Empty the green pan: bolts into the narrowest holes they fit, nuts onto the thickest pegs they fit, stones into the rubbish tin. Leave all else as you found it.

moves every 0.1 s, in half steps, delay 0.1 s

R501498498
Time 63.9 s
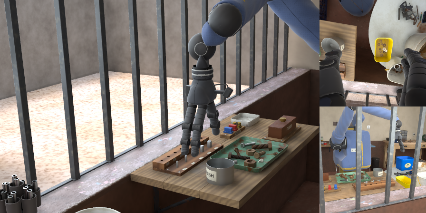C516 R526618568500600500451500413152t500408677i515590678m485590678e591513657

B498500495
B492499483
B483498468
B475498453
B470498440
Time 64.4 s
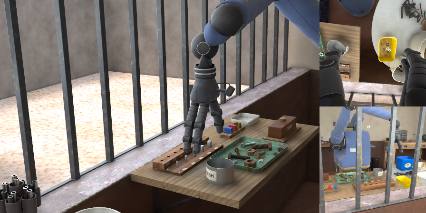C516 R531619576500600500445500416152t500408677i515590678m485590678e599513659

B466499432
B464499428
B464498429
B466498434
B471498444
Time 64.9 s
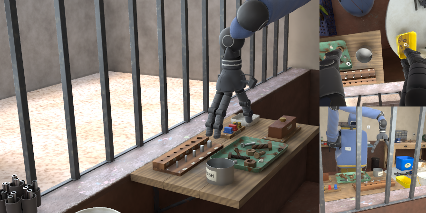C516 R554618601500600500427500432152t500408677i515590678m485590678e638514666

B478498457
B487499473
hold
hold
hold
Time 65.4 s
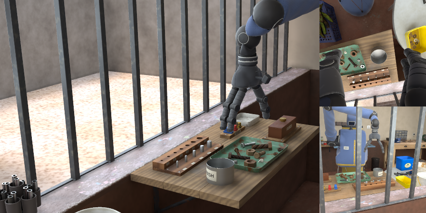C516 R565618611500600499420499440152t500408677i515590678m485590678e660514666

hold
R508498521500496500500
R509504553498492499500
R512508589495488496500
R515508611494486495500e538508546
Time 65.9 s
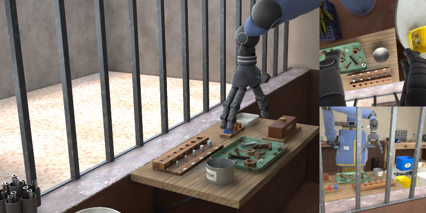C516 R566619618500600499422499437152t500408677i515590678m485590678e662514668

R518508623494484495500e542506544
R519508626496484494500e538506537
R517508625496484494500e530506530
R517510625496484494500e525504523
R516510622498484495500e515502516
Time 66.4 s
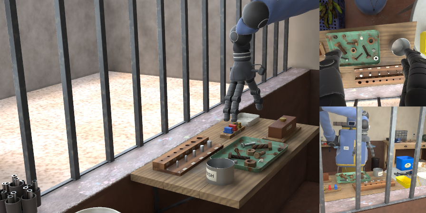C516 R571622651506600493432499427152t500408677i515590678m485590678e673516679

R515508615498486495500e507502508
R512506589500488496500
R508504563500492496500
R504500530501496498500
R501498507503498499500
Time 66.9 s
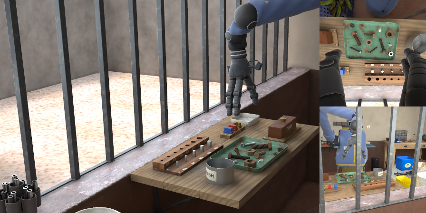C516 R575624675511599491440499420152t500408677i515590678m485590678e676516682

hold
hold
hold
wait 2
R500496496
hold
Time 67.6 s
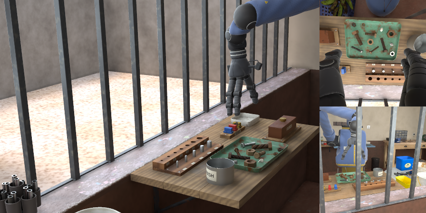C516 R575624676511599492441500420152t500408677i515590678m485590678e676516682

R500498496
hold
hold
R506494496503520503500
R513492495506542505500
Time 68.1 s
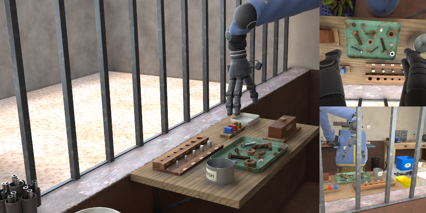C516 R575624675511599492440500420152t500408677i515590678m485590678e676516682

R521494497507562508500e545520550
R524504496509574509500t500502500i500498500m500498500e547522551
R525544494512574508500t500511500i500489500m500489500e535520538
R520592494511564505500t500512500i500488500m500488500e511536538
R512620492508544502500t500511499i500489499m500489499e488556545
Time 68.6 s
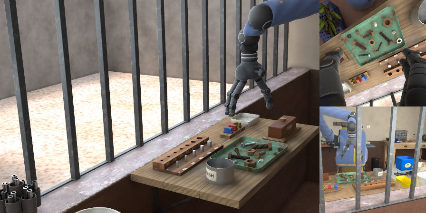C516 R580630675501600498406500467145t500415677i515583679m485583679e686520692

R508628497504526502500t500508499i500490499m500490499e477570549
R503608497t500506500i500489500m500489500e478560538
R503578497t500506500i500488500m500488500
R502538496502500501500t500506500i500488500m500488500
R500512496t500507500i500488500m500488500
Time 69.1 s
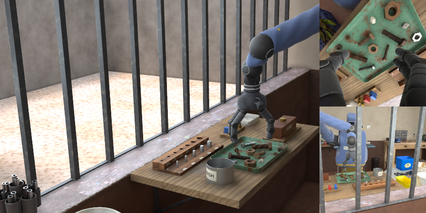C516 R581656675500600500401500483118t500427677i515567678m485567678e682533701

Rt500508500i500488500m500488500
R499498497t500509500i500488500m500488500
Rt500509500i500488500m500488500
Rt500509500i500488500m500488500
Rt500509500i500488500m500488500
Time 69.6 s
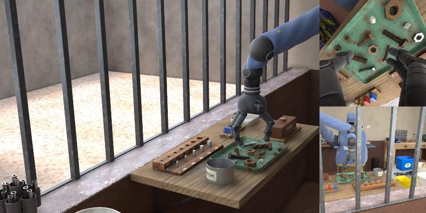C516 R582658675500600500401500484084t500440677i515547678m485547678e681535702

Rt500509500i500488500m500488500
Rt500511500i500488500m500488500
Rt500512500i500490500m500490500
Rt500512500i500495500m500495500
Rt500512500i500497500m500497500
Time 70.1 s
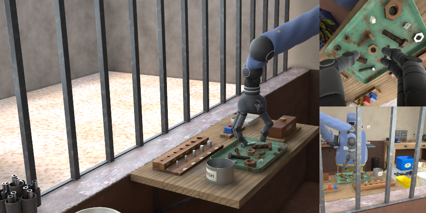C516 R581658675500600500401500484055t500454677i515531678m485531678e681534702

Rt500512500
Rt500505499i500494499m500494499
Rt500502500i500499500m500499500
Rt500505499i500497499m500497499
Rt500501500i500502500m500502500
R499514497t500503499i500498500m500498500
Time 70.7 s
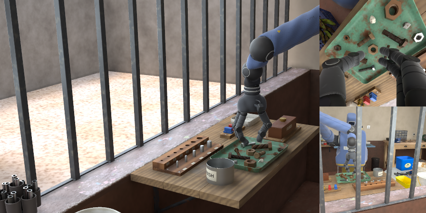C516 R581658675500600500401500484034t500470676i515526677m485526677e681534702

R499534497500498500500t500500501i500502501m500502501
R501544498500496500500
R501540498
R502530496e492518507
R502522496e493514506
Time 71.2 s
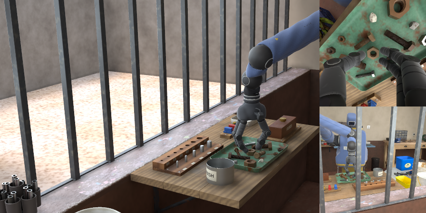C516 R581667675500600500402500482035t500470677i515528678m485528678e679539704

R500512496e496510505
R499502497
hold
Rt500501499
hold
R499500497i500501500
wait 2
Rm500501500
hold
Rt500501500i500498500m500498500
Rt500504500i500496500m500495500
hold
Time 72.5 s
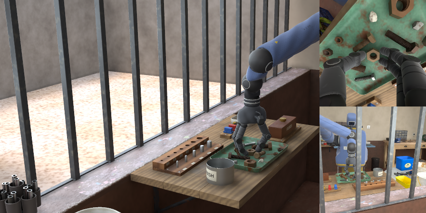C516 R581669675500600500402500482033t500471676i515527678m485527678e678541704

Rt500504500i500495500m500495500
Rt500499500i500495500m500501500
Rt500502499i500498499m500498499
Rt500507498i500496498m500495498
Rt500512496i500493497m500491497
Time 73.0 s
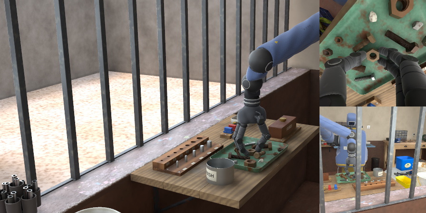C516 R581669675500600500402500482028t500473676i515524678m485524678e678541704

Rt500510497i500494498m500493498
Ri500493498
hold
Rt500509497i500492498
R499500497
Rt500510497
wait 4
R487478500500494500500
R468456503500484500500
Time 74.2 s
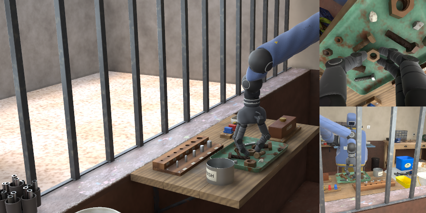C516 R581669675500600500402500482025t500475676i515524677m485522677e678541704

R433446506500468500500
R403452510500454500500t500510497i500490497m500494498e432476442
R381466513500444500500e411484430
R375480513502442501500e402496426
R377494513502442501500e399512427
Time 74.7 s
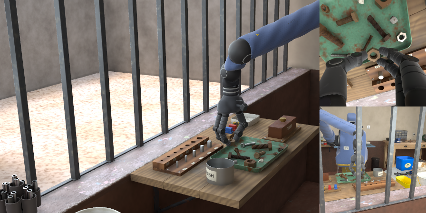C516 R559659678501600499415500447024t500476676i515524678m485521677e665535693

R383498514501444503500e404518427
R406502512501454503500
R435502507503468503500
R468502503503484503500
hold
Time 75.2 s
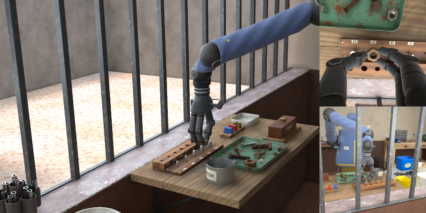C516 R535659681500600500442500418024t500476676i515524678m485521677e644538676

hold
hold
hold
R500502500
R501506503
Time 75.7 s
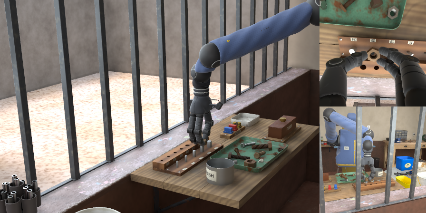C516 R534659681499600500443500418024t500476676i515524678m485521677e643538675

R501506503
R502504501
R501504498
R501504498
R501506498
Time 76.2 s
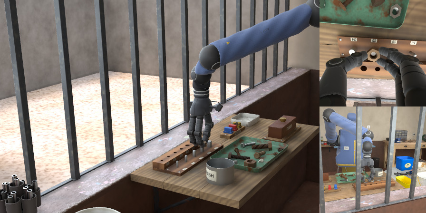C516 R535661682499600500443500418024t500476676i515524678m485521677e643540676

R501508498
R501508498
R501508498
R501508498
R501508498
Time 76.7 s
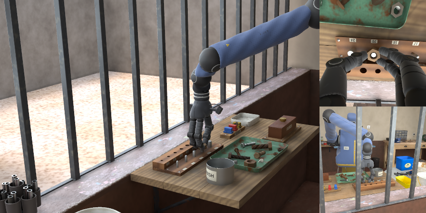C516 R535664682499600500443500418024t500476676i515524678m485521677e643541677

R501508498
R501508498
Rm500495499
hold
hold
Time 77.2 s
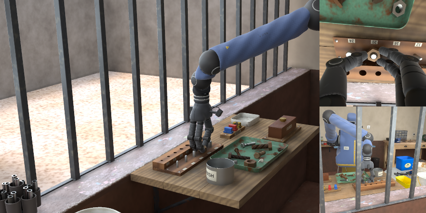C516 R535666682499600500443500418024t500476676i515524678m485521677e642543678

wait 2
Rt500505498i500495498m500497499
Rt500499500i500499500m500499500
Rt500498500i500501500m500502500
Rt500497500i500503500m500503500
Rm500503500
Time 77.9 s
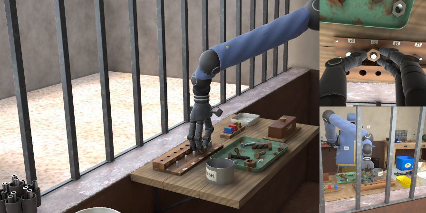C516 R535666682499600500443500418027t500474676i515525678m485522677e642543678

hold
Rt500499500m500502500
Rt500499500m500503500
Rt500498500
hold
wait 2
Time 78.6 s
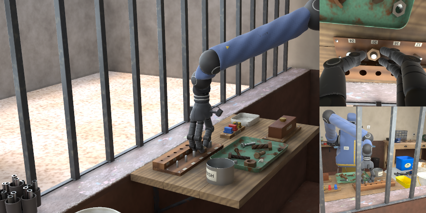C516 R535666682499600500443500418034t500471676i515528678m485527678e642543678

R515486483501482498500
R532474469501464498500
R555468448500440500500e538442489
R570474435500422500500t500496500i500504500m500504500e548432487
R580482427498412499500e548432483
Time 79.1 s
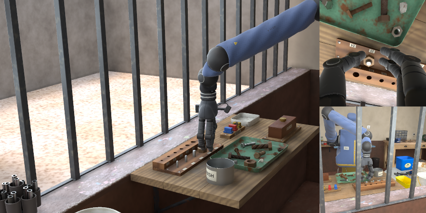C516 R543662675500600501471500404035t500470676i515528678m485528678e647535676

R581490425498410499500e546438482
R580494427498408499500e543442478
R581496425498408499500e539446474
R578498426499412497500
R574500431499418497500
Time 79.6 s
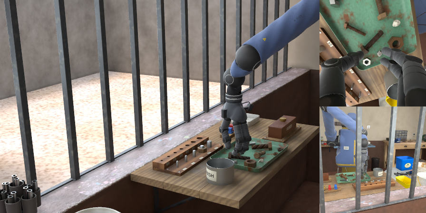C516 R564660656499600501551501414042t500467676i515532678m485531678e660517670

R558502446498434499500
R540504461498454499500e515482487
R518502480498476499500e504492491
R504500491
hold
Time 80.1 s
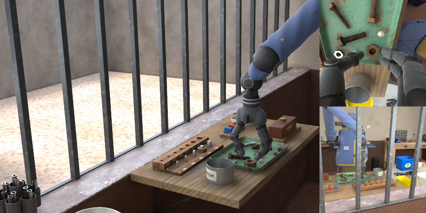C516 R575661646499600500583501444042t500467676i515532678m485531678e666509664

hold
hold
hold
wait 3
R499510497
R499524497
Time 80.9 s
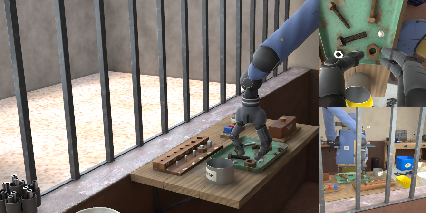C516 R575661646500600500583500444042t500467676i515532678m485531678e666509664

R499530497
R499524497
R501518498
R502512496
R500506496
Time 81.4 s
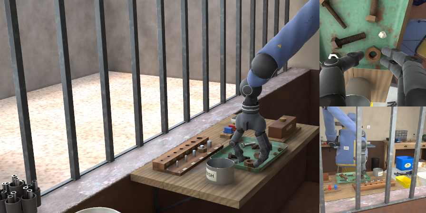C516 R575668646500600500583500444042t500467676i515532678m485531678e663512666

hold
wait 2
Rt500504500i500495500m500496500
hold
Ri500495500
Rt500500501i500501500m500496501
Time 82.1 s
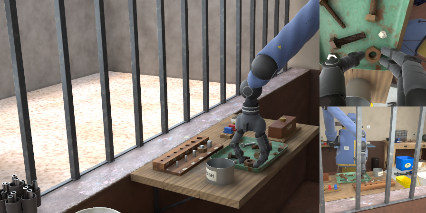C516 R575668646500600500583500444037t500469676i515529678m485529678e662513667

Rt500499501
Rt500501500i500499500m500501500
Rt500505499i500495499m500498499
Rt500507498i500493499m500496498
Rt500505499i500495499m500496499
Rt500505499i500495499m500496499
Rt500506498i500494498m500495499
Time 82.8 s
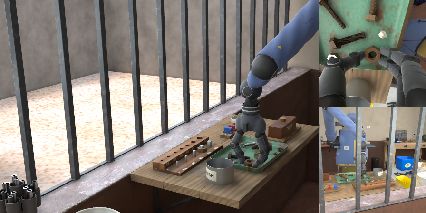C516 R575668646500600500583500444034t500470677i515528678m485527678e662513667

Rt500507497
Rt500508497i500492498m500494498
R496488505500494500500t500508498
R488468516500488500500
R473454538500476500500e507482481
R457448564500460500500e502494492
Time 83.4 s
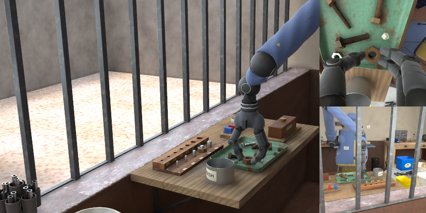C516 R573664648500600499586500449033t500471676i515527678m485526677e663512666

R442456583500446500500t500509498i500492498e490520517
R436470596500440500500t500511497i500491498m500494499e480538533
R434484599502438501500t500512496i500490497m500493498e468538521
R434490599502438501500e460542515
R434494595502438501500t500511497e454548514
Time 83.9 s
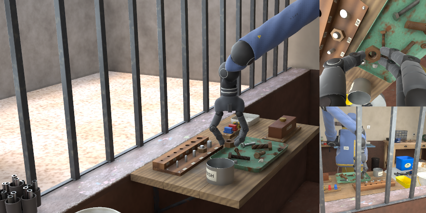C516 R560657669500600499600500491033t500471676i515527678m485526678e661516669

R437498594502440501500e454558523
R444500582504448502500e460560525
R459504560502462501500e468552522
R475504535502476501500e476536513
hold
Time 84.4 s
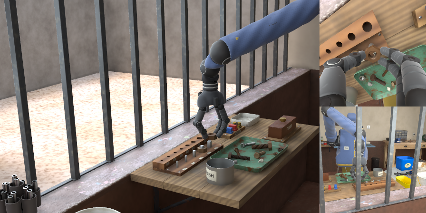C516 R545657692501600499592500538032t500471676i515527678m485525677e651528674

R498496499
Ri500488497m500495499
R499498497502500501500
R499500497
R498504495e495516511
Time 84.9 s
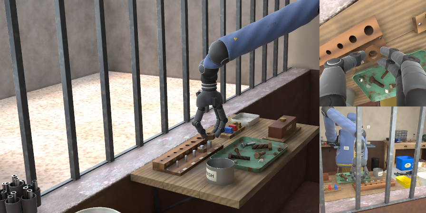C516 R544658694500600500590500543031t500472676i515527678m485524677e650530674

R496506494e493524515
R496506494e492526516
R499506493e493524515
R500504496e495520515
R500506496e495522515
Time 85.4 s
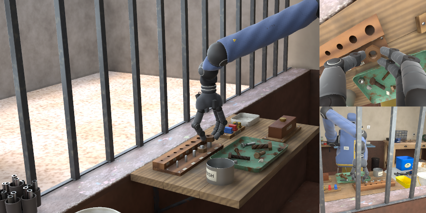C516 R543660694500600500590500543031t500472676i515527678m485524677e650533677

R499506497e495524515
R499508497e494522513
R499506497
R499508497
R499508497
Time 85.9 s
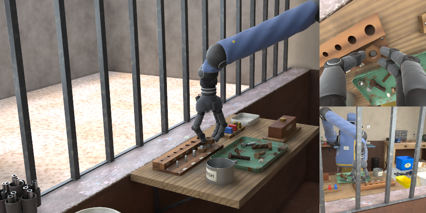C516 R543662693500600500590500543031t500472676i515527678m485524677e650537681

R499508497
R499508497m500496500
R499510497
R499508497
R501506498
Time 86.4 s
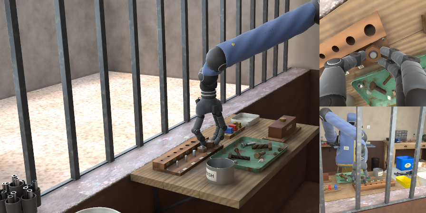C516 R543665693500600500590500543031t500472676i515527678m485524678e649538681

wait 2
R499496497
hold
R499498497t500505498i500493498m500498499
Rt500499500i500499500m500499500
Rt500498500i500501500m500502500
Rt500498500i500503500m500503500
